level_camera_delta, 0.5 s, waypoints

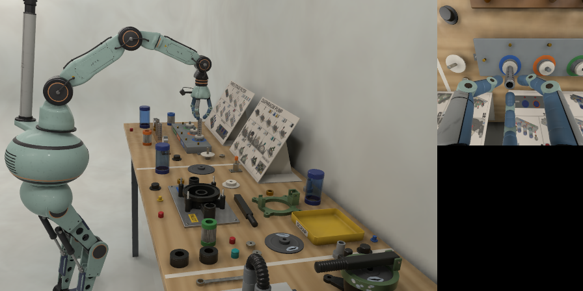R -67 486 2001, -2 100 -1, 25 1 97, 30, tips 0 -23 146, 20 12 147, -20 12 147. Base. Camera 641, 2 30 95, 100 -5 0

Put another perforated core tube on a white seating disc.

R396477531500500499501t500500500i500500500m500500499 B500500500
